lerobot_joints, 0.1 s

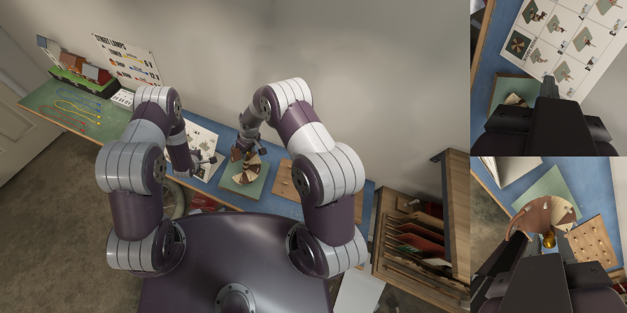R joints -20 40 33 79 0 28 -25, 459 -46 256, 0 0 -100, 71 -71 0, 34. L joints -2 42 41 108 -1 -51 90, 453 170 224, 63 -4 -77, 77 -4 64, 0. Torso joints 965. Base. Camera 10 2 1004, 50 0 -87, 1 -100 0
{"right_j1.pos": -19.8, "right_j2.pos": 40.3, "right_j3.pos": 32.6, "right_j4.pos": 79.3, "right_j5.pos": -0.3, "right_j6.pos": 27.8, "right_j7.pos": -24.9, "right_grip.pos": 36, "left_j1.pos": -2.4, "left_j2.pos": 42.4, "left_j3.pos": 41.1, "left_j4.pos": 107.7, "left_j5.pos": -1.1, "left_j6.pos": -50.7, "left_j7.pos": 90.3, "left_grip.pos": 0, "t1.pos": 965.3, "forward.pos": 0.0, "left.pos": 0.0, "turn_left.pos": 0.0}

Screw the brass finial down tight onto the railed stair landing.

{"right_j1.pos": -19.9, "right_j2.pos": 40.3, "right_j3.pos": 32.6, "right_j4.pos": 79.3, "right_j5.pos": -0.4, "right_j6.pos": 27.8, "right_j7.pos": -55.7, "right_grip.pos": 36, "left_j1.pos": -2.4, "left_j2.pos": 42.4, "left_j3.pos": 41.1, "left_j4.pos": 107.7, "left_j5.pos": -1.1, "left_j6.pos": -50.7, "left_j7.pos": 90.3, "left_grip.pos": 0, "t1.pos": 965.3, "forward.pos": 0.0, "left.pos": 0.0, "turn_left.pos": 0.0}
